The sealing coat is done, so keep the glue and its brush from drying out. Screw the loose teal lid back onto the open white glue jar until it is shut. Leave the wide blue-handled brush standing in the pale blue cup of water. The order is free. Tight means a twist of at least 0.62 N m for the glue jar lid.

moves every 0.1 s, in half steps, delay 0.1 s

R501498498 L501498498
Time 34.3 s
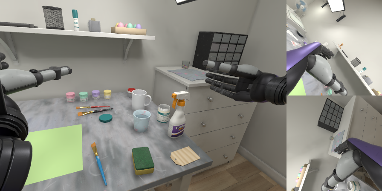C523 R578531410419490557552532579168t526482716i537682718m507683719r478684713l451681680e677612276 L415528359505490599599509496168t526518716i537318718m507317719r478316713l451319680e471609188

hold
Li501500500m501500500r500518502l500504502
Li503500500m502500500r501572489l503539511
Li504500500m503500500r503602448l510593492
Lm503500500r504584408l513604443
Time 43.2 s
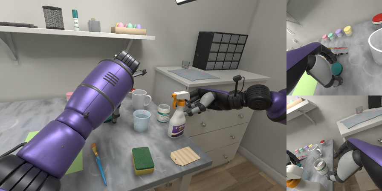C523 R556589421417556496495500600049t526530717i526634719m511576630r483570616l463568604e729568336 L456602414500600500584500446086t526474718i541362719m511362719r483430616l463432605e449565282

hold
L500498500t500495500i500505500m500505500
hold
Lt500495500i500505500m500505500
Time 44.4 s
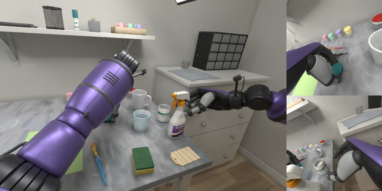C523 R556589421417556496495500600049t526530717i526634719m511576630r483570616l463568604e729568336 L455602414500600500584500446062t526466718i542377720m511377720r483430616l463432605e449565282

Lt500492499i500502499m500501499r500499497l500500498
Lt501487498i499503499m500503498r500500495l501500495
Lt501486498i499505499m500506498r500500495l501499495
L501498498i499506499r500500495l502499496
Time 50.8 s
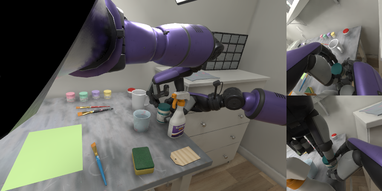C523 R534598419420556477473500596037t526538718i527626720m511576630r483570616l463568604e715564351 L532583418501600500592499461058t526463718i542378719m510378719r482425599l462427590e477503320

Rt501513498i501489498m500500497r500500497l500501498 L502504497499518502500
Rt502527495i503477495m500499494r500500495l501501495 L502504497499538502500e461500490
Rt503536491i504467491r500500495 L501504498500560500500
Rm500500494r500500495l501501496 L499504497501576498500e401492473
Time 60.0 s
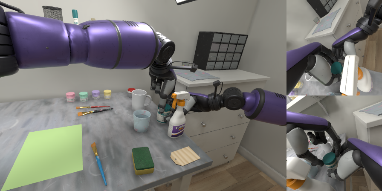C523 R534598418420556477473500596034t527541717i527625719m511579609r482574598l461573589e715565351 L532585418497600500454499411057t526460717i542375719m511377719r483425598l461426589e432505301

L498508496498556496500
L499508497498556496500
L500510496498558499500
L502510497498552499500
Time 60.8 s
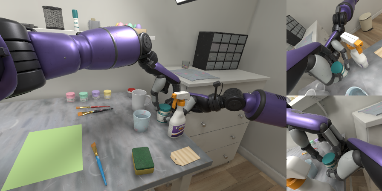C523 R534598419420556480475499597035t529539718i526622718m511579609r483575598l461573589e714567349 L532585419500600501406501465057t533460717i541374719m510379719r482425598l461426589e442513306

L503514492498522503500t491467491
L501514491501518503500
R501498498500500500500t498539490i504471494 L500498496500500500500
Lt490467492
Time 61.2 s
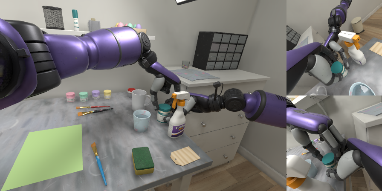C523 R535598419419556482477498597036t530538718i526622718m511579609r483575598l461573589e714569347 L532585419501600500405501470057t531460717i541374719m510378719r482425598l461426589e444513307

hold
hold
hold
R501498498500500500500 L500498496500500500500t492467491
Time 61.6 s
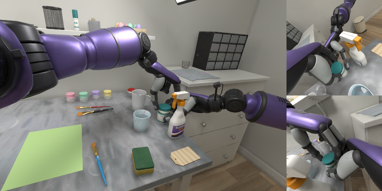C523 R535598419419556483478498597036t530538718i525622719m511579609r483575598l461573589e714569347 L532585420501600500405501468057t530460718i541374719m510378719r482425598l461426589e444513307

Rt497539490i505471493
hold
hold
R499498497
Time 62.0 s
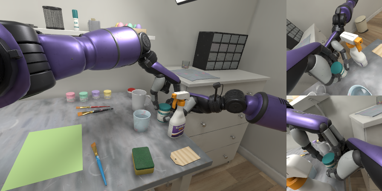C523 R535598420419556485480498598036t529539718i526622719m511579609r483575598l461573589e713571345 L532585420501600500406501466057t527460717i541374719m510377719r482425598l461426589e443513306

hold
Rt497535491i505473494 Lt494471492i498518496m501512496
R499498494498492499500t498516497i502488498 L499498494500508500500t497487498i499508499m500506499
R497500493498490499500t500499500i499500500r501500500l499500500 L499500494499510502500t500501500i500499500m500499500r501500500l499500500
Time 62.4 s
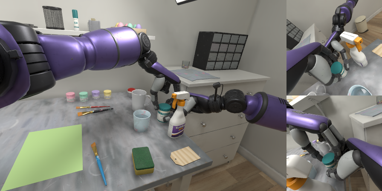C523 R535598420419556484480498598036t529538719i526622719m511579609r483575598l461573589e713571346 L532585419501600500406501467058t528460717i541374720m510377719r482425598l461426589e443514306

R498500496498490499500t500498500i500502500 Lt499502500i500498500m500498500
Rt500498500i500503500 Lt499502500i500497500m500497500
R502498497t499498500i500504500 Lt499503500i500497500m500496500
Rt498492499i500510500m500498507r500497504l502497504 Lt499505500i500496500m500495500r500503504l501503504
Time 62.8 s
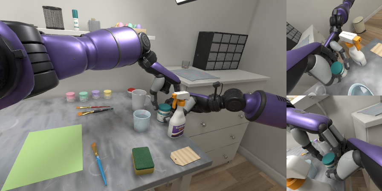C523 R535598419420556481476499597041t530535719i525626719m511579609r484575598l460573589e714568348 L532585419501600499405500470065t528463718i541371720m510374719r483425598l460426589e445513307

Rt498493499m500497512r499496511l501499506 L502496497502502501500t499504500m501496500r500502507l500501506
Rt498496499i501504500m500497513r499499508l501499507 Lt499502500i500501500r500505508l501502507
R505498496t499500500m500500511r499499505l501499504 L501492498r500502510l502504506
R513496499499502502500t499501500m500501508r500500504l502496506 L499482497r499501508l503504506
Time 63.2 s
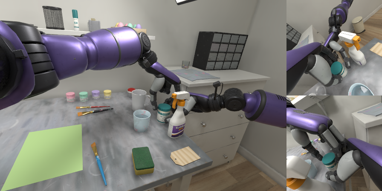C523 R535598419420556480476499597049t527529718i526633719m511575624r483572607l461571596e715567348 L532585419500600500404500471071t527467718i541370720m511370719r483430608l461430597e445513307

R529492502499506502500t499501500m500501505l502497506 L499464494r499499506l502502505
R543488503498508499500r500500504 L497446493500498500500r499500504
R552482504498510499500t500501500m500500501r500500504l501500503 L490430486500496500500l501500503e498472503
R556478502497512501500m500500501r500500504l500500503 L481420474500494500500e480468494
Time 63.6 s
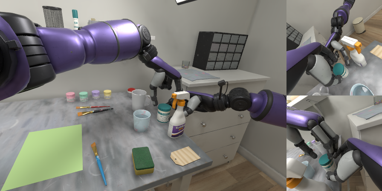C523 R544596421419556485482500598049t526529718i526633719m511576629r483571613l463568602e721567344 L531575418500600500405500469071t527467718i541370720m511370719r482429615l463432603e441508306

R560474498498514499500r500499503 L469420462500490500500r500500501e463470484
R564466493500514500500 L461422452498488499500
R565458486500514500500 L452432444498486499500
R566452482500514500500e538484484 L446444440497486498500
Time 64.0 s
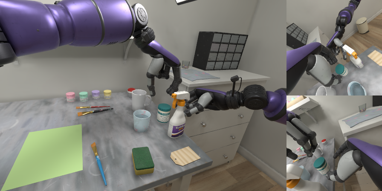C523 R558588421417556496495500600048t526530718i526633719m511576630r483570616l462568605e731567336 L523558409499600502408500460071t527467718i541370720m511370719r482429616l463432604e426501298

R563446478500512500500 L444462439496488500500
R561448477498510499500 L446474443494490499500e457494464
R549458481498508499500 L460484454494494499500
R532470487498504499500 L473490471
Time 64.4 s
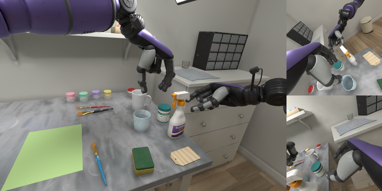C523 R571577418417556505506500600048t526530718i526633719m511576630r483570616l462568605e741563331 L512551397500600503412502452071t527467718i541370720m511370719r482429616l463432604e412498286

R515486491498500499500 L486498484493500500500
hold
hold
hold
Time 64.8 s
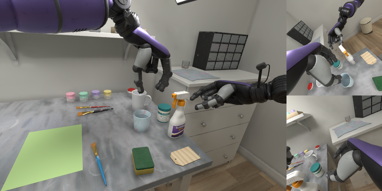C523 R573576417418556505506501600048t526530718i526633719m511576630r483570616l462568605e743561330 L510551395501600500412501452071t527467718i541370720m511370719r482429616l463432604e411498285

R503498499
hold
hold
R503498499
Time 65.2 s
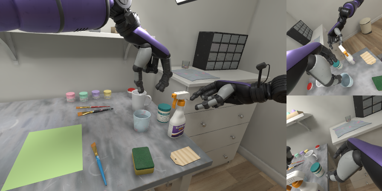C523 R573576417418556504506501600048t526530718i526633719m511576630r483570616l462568605e743561331 L510551395500600500412500452071t527467718i541370720m511370719r482429616l463432604e412498285

hold
hold
hold
Li500499500
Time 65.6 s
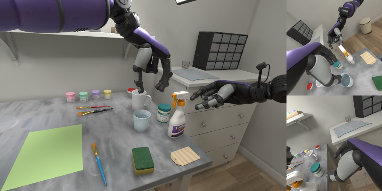C523 R574576417418556504506501600048t526530718i526633719m511576630r483570616l462568605e743561331 L510551395500600500412500452071t527467718i541370720m511370719r482429616l463432604e412498285

Lt499508502i498489502m499511495
Lt499525503i494473503m497532473
Lt500535502i493458500m498550440
Lt501535498i491462496m501540430
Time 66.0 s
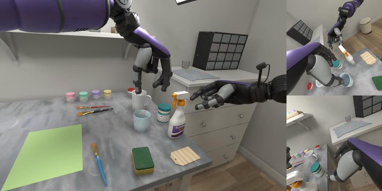C523 R574576417418556505506501600048t526530718i526633719m511576630r483570616l462568605e743561331 L510551395500600500412500452092t526492721i536340723m509407687r482429616l463432604e412498285

Lt501527495i491478495m502517445
Li493492497m501503479
Lm501500491
Lm500500495
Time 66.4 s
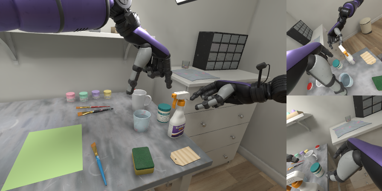C523 R574576417418556505506501600048t526530718i526633719m511576630r483570616l462568605e743561331 L510551395500600500412500452120t527518716i527318718m510424635r482429616l463432604e412498285

hold
Lt500497501i500501500
L499498494t500485502i500509502
L496498491t500483502i500511502
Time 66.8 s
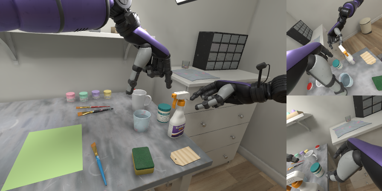C523 R574576417418556505506501600048t526530718i526633719m511576630r483570616l462568605e743561331 L510551395500600500412500452114t527513717i527322718m510424630r482429616l463432604e412498285

L490500482500498500500t500487500i500516501
L484502473t500491499i500512500
L476504464500498500500t500490500i500510500
L470506458500498500500t500487500i500511500
